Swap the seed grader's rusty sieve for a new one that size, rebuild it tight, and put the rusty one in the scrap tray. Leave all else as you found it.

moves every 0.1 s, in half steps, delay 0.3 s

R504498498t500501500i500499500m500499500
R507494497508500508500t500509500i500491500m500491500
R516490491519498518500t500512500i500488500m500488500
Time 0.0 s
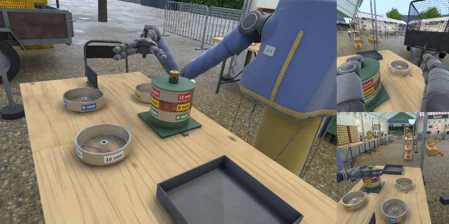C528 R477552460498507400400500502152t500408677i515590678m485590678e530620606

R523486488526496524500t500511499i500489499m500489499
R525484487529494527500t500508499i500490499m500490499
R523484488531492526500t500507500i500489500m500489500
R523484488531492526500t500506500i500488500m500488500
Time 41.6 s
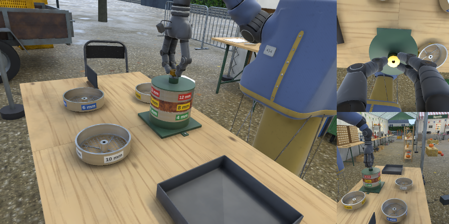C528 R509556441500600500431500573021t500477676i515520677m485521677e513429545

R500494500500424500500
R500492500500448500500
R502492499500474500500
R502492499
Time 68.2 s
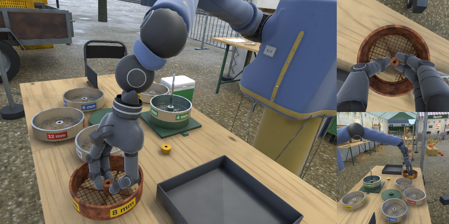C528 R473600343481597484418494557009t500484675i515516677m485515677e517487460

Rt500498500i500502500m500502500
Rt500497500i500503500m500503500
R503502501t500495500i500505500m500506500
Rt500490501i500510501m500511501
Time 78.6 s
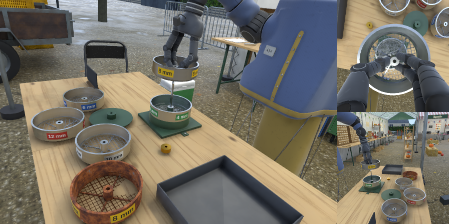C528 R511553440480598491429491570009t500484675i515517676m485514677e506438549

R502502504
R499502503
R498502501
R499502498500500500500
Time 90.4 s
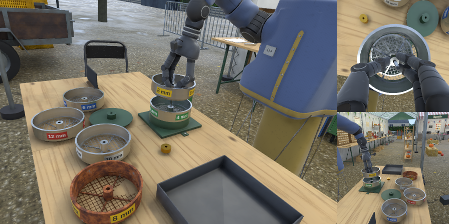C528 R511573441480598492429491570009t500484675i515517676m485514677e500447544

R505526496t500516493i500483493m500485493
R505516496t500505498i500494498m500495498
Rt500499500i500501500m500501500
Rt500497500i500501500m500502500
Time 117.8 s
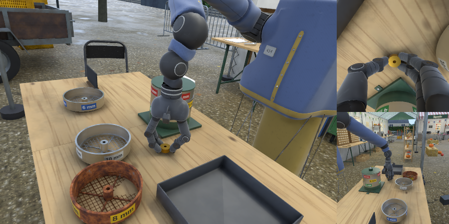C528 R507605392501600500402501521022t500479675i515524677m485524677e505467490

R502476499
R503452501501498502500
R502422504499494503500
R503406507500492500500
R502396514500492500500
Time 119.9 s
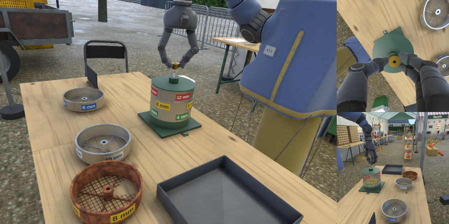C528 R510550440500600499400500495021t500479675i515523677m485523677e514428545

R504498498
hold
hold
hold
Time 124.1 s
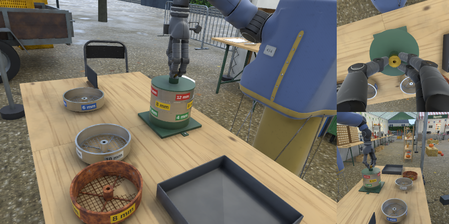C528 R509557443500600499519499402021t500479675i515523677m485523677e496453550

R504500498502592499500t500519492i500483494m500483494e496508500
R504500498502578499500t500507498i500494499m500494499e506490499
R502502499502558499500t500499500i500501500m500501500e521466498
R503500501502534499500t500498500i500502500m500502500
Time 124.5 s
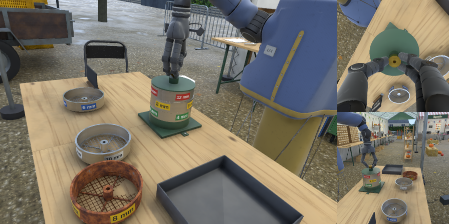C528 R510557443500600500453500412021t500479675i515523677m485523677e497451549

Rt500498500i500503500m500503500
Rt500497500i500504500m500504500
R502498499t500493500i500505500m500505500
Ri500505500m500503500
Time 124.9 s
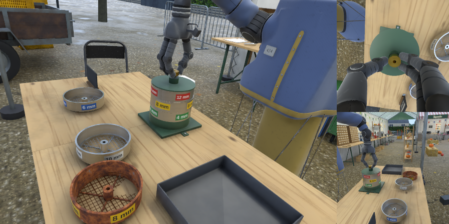C528 R510557443500600500424500435027t500476676i515526678m485526678e499447549

Ri500502500
Rt500498501
R506496498i500499500
hold
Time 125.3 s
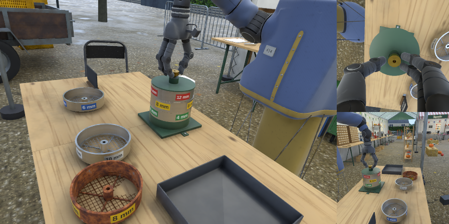C528 R510557443501600500424500435038t500470676i515531678m485530678e499447549

R504498498
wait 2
R502498499498460501500e506490499
R502496499498420501500
R504494498498406501500e512482497
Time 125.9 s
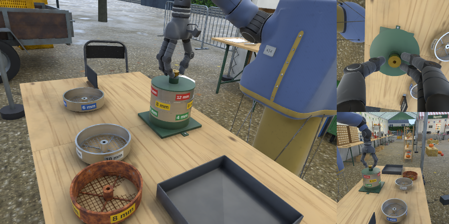C528 R510557442501600500424500435039t500469677i515530678m485530678e499447549

R504498498500404500500
R501498497498406501500e512484497
R501498497498406501500
R504496498498404501500e514482498
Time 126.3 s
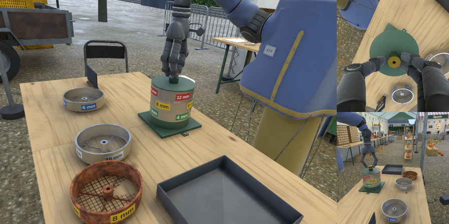C528 R510557442500600500471500404039t500469677i515530678m485530678e502443548

R504496498500404500500
R502496499500404500500e514482496
R502498499498406501500
R502496499498404501500e514482498
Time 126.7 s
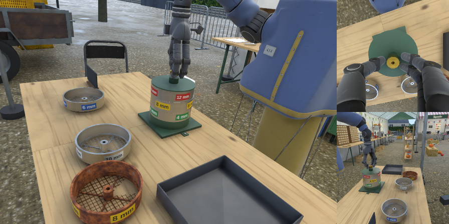C528 R510557442500600500533500406039t500469677i515530678m485530678e505439548

R502496499500406500500
R504496498500406500500e517480495
R504498498497406499500
R502496499497404499500e518480497
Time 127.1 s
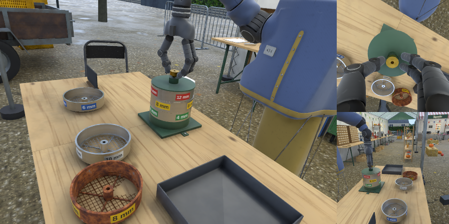C528 R510557442500600500587500451039t500469677i515530678m485530678e508435547

R502498499498404501500
R503496497498404501500e519478489
R503498497498402501500
R502498499498402501500e520480491
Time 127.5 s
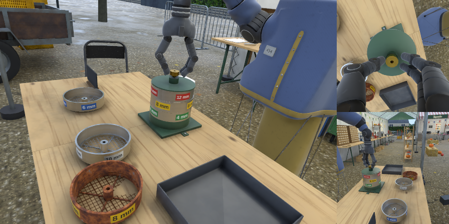C528 R510557442501600500598499521039t500469677i515530678m485530678e512430546

R502496499498400501500
R502496499498400501500
R502496499498400501500e523478488
R502496499500400500500
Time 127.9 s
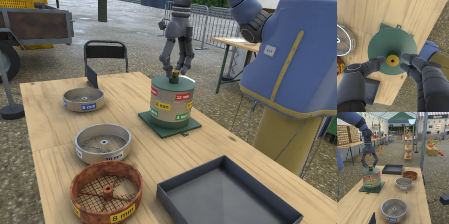C528 R510557442500600500559500581039t500469677i515530678m485530678e517425544

R504496498500400500500e527478486
R504498498497400499500
R502498499497402499500e526482489
R502496499498402501500t500504500i500497500m500497500
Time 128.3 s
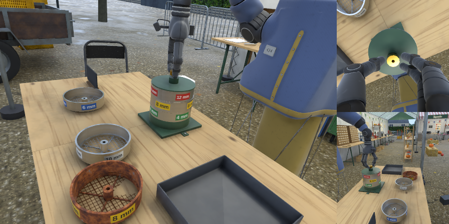C528 R510557441500600500478500598039t500469677i515530678m485530678e525418540

R504496498498402501500t500505500i500496500m500496500
R504496498498402501500t500505500i500496500m500496500
R501496497498400501500t500505500i500496500m500496500e529480481
R502498499500400500500t500505500i500496500m500496500
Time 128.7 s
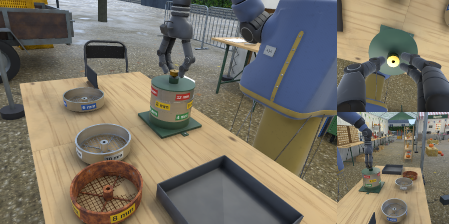C528 R510556441500600500423500563037t500470677i515530678m485529678e530415539

R502496499500422500500t500500499i500496500m500496500
R500496500500462500500t500500499i500496500m500501500
R500498500i500496500
Ri500496500
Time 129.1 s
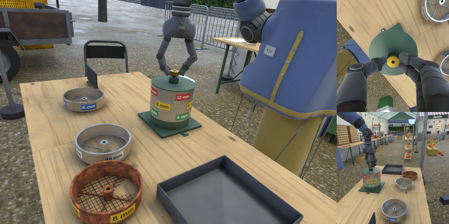C528 R510556441500600500400500494028t500474677i515525678m485525678e536410535

Rt500501500i500496500
R504498498500524500500i500499500e465522515
R504498498500564500500t500511497i500493498m500492498e430546535
R500500500500592500500t500522492i500485494m500484495
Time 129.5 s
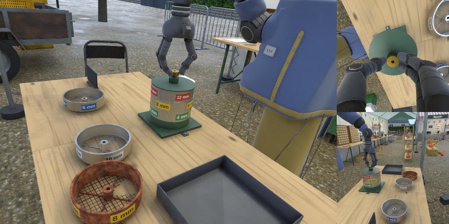C528 R510556441500600500403500477027t500473677i515520678m485525678e537409534

R501500502503600501500t500529487i500479491m500477492
R504498500503598501500m500480492
R504498500503598501500t500529487i500480492m500478492
R505498502502596499500e474524509
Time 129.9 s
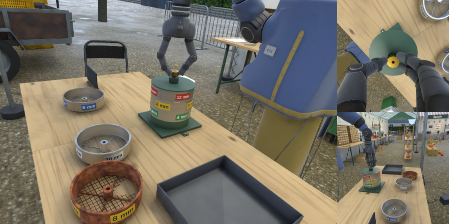C528 R509556441500600499402501518023t500475676i515517677m485523677e528416539

R505496502502596499500
R507498501503596501500
R507498501503596501500e475526507
R508496499500596500500
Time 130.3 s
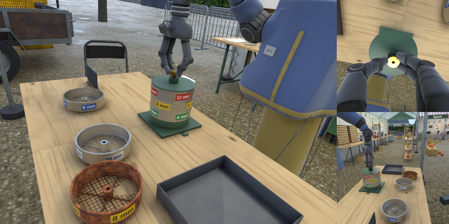C528 R509556441500600500440500580021t500477676i515517677m485523677e521421542

R508498499500596500500e475526507
R508498499502596499500e477522503
R509498496502596499500e477524501
R509498496502596499500e476528504
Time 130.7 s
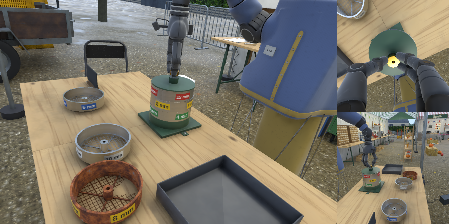C528 R509556441500600500517500599021t500477676i515517677m485523678e515428545

R509498496502594499500e477528503
R508498494500596500500e477526503
R509498492500596500500e477526503
R508496492502596499500e478526501
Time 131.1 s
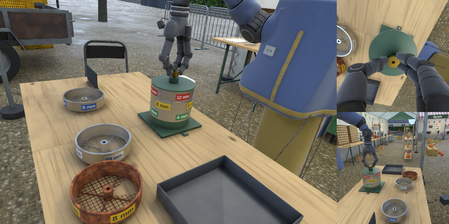C528 R509557442500600500578500562021t500477676i515517677m485523678e511432546

R507498491502596499500e480526500
R507498491501596502500e480526500
R506496489501596502500e481526502
R504498489500594500500e481524502
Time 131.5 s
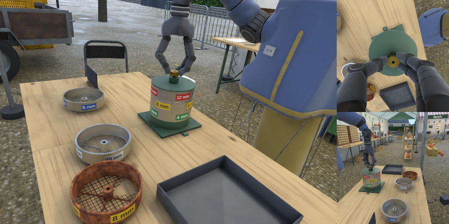C528 R509556442500600500600500503021t500477676i515517677m485523678e508436547

R502498490500596500500e483522501
R502498488500596500500e483524501
R500498489500596500500e483526501
R499498492500596500500e485522500
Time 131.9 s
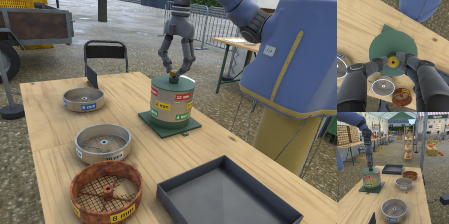C528 R510557442500600500577500436021t500477676i515517677m485523677e504441547

R499498492501598502500e485522500
R499498492501596502500e485524500
R497498493500594500500e487522501
R498498494500594500500t500524490i500485493m500483494e490516502
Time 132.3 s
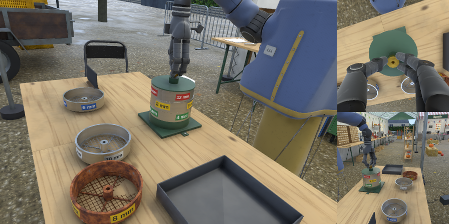C528 R510557442500600500515500401021t500476676i515516677m485522677e501445548

R498498496501582502500t500509497i500494498m500493498e504494500
R498498496501560502500t500499500i500501500m500501500e511482500
R499498498500534500500t500499500i500502500m500502500
Rt500498500i500504500m500504500
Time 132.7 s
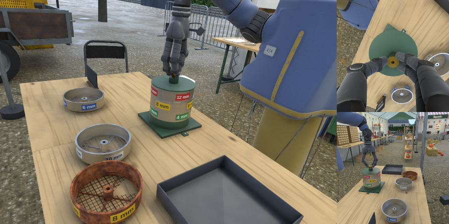C528 R510557441500600500446500416021t500476676i515516677m485522677e498449548

Rt500498500i500504500m500504500
Rt500495499i500512500m500505500
Rt500495499i500514500m500504500
R504496498500482500500t500496500i500509500
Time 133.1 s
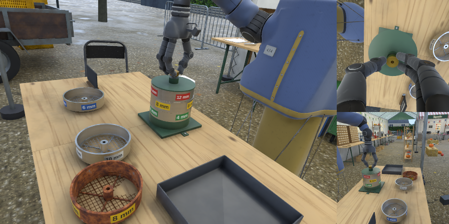C528 R510557441500600500424500435027t500472677i515518677m485524678e500447548

R504496498500444500500t500500501i500503501e510486498
R504498498498414501500t500502501m500501501
R504496498498404501500e513482499
R503498501498406501500i500499500m500501500
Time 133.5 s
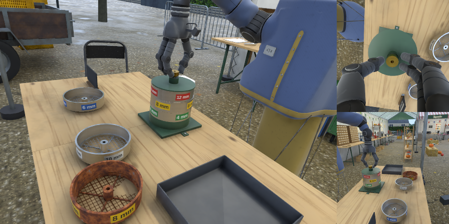C528 R509557441500600500428500431041t500467676i515531677m485529678e500447548

R502496499498404501500e512482497
R502498499500404500500
R504498498500406500500e514482496
R504498498498404501500
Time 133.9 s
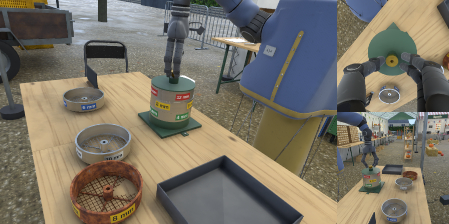C528 R510556441500600500486500401039t500468677i515531678m485530678e503442548

R504496498498404501500e516480497
R502498499500404500500
R502498499500406500500e515480495
R502498499498406501500
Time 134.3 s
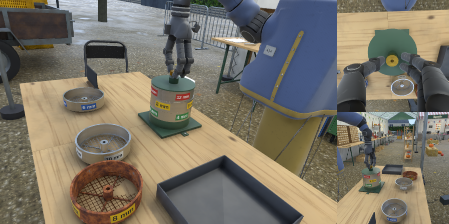C528 R510557441500600500555500417039t500468677i515530678m485530678e506438547

R504496498498406501500e516480497
R502496499497404499500
R502498499500402500500e519480494
R502498499498400501500
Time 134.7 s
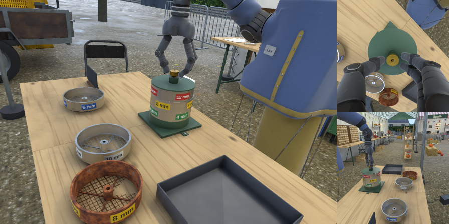C528 R509557441500600500598500483039t500468677i515530678m485530678e511431545

R504496498498400501500e521478493
R504498500500400500500
R504496498498400501500e522478490
R502498499497400499500
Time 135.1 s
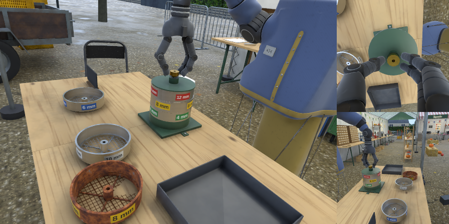C528 R509557441500600500584500554039t500468677i515530678m485530678e516427544

R503498501497400499500e523478492
R503498501498402501500
R504496498498400501500
R504496498498400501500e525480487
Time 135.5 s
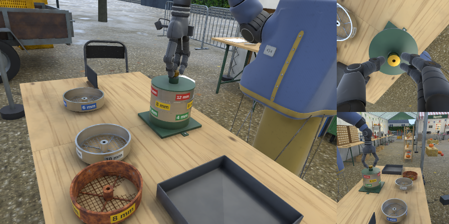C528 R509557441500600500524500597039t500468677i515530678m485530678e521421542

R502498499500402500500
R502498499500400500500
R504498498498402501500t500506500i500495500m500495500e527482486
R504498500497400499500
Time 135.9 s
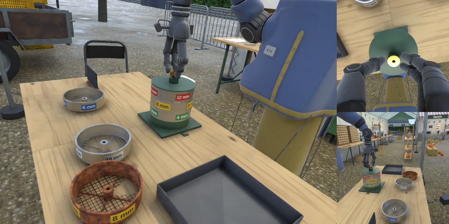C528 R509557441500600500452500587039t500468677i515530678m485530678e528416539

R504496500497400499500t500506500i500495500e529480485
R502498499498402501500t500506500i500495500m500496500
R502498499498410501500t500501500i500495500m500496500
R502496499500442500500i500495500m500496500
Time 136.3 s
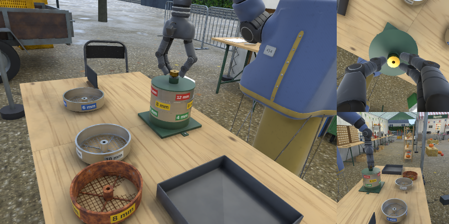C528 R510557441500600500408500539032t500473677i515527678m485527678e532413537

Ri500495500m500501500
Ri500495500m500501500
R502498499t500502499i500499500m500499500
R502498499500500500500t500514495i500492497m500491497
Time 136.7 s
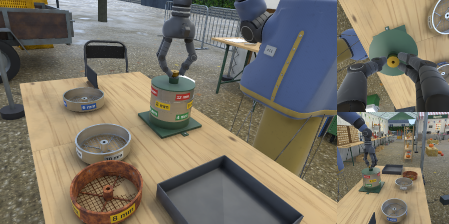C528 R510557441500600500402500479026t500474677i515522678m485524678e538409534

Rt500522491i500486494m500484495
R502498499500522500500t500517494i500489496m500489497e466522517
R502496499501564502500t500519493i500488495m500487496e432546534
R500496500500592500500t500523491i500485494m500483494
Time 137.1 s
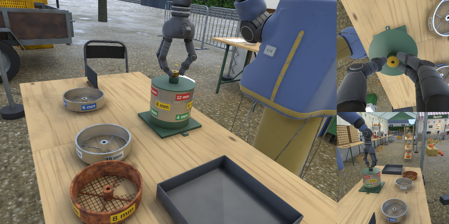C528 R510557441500600500403500477023t500475677i515518678m485522678e538409533

R502496499502600499500t500526489i500483493m500481493
R504496498503602501500t500530486i500480491m500478491
R504496498503602501500e472524510
R504496500502600499500
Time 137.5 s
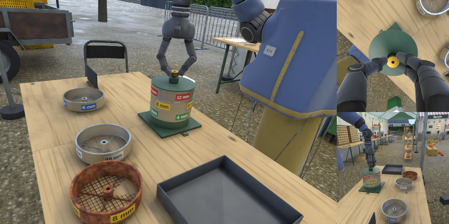C528 R509557441500600499404501526022t500476676i515517677m485522678e528415539

R504496500502598499500t500528487
R504496500500598500500e474524509
R506496499501594502500
R508496499503596501500
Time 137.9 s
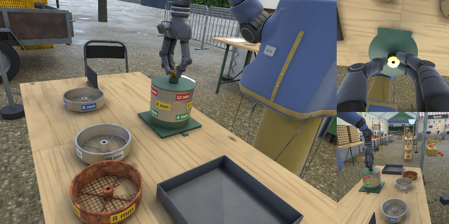C528 R509557441500600500449500586021t500477676i515518677m485522678e522421541

R508496499502596499500e473528507
R508496499500594500500e475526508
R507496497500596500500e476526506
R507496497502596499500e477526503
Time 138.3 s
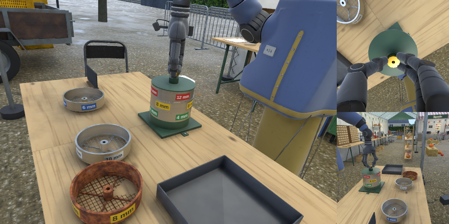C528 R509557441500600500519500598021t500477676i515518677m485522678e517426544

R508496494502596499500e477526503
R508496494500596500500e477526503
R508496494500596500500e477526503
R508496492502596499500e478526501
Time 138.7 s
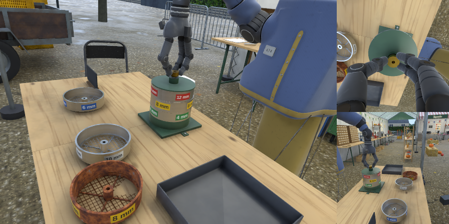C528 R509557442500600500579500561021t500477676i515518677m485522678e512431545

R507496491502594499500e480526500
R505496491500596500500e481526502
R505496491500596500500e482526503
R505496491500596500500e481526502
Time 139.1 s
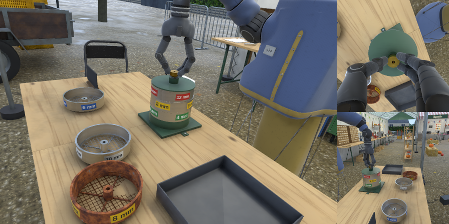C528 R509557442500600500600500493021t500476676i515518677m485522677e508435546

R502496490500596500500e481524502
R502496490500596500500e483524501
R500496491500596500500e483524501
R500496491500596500500e483524501
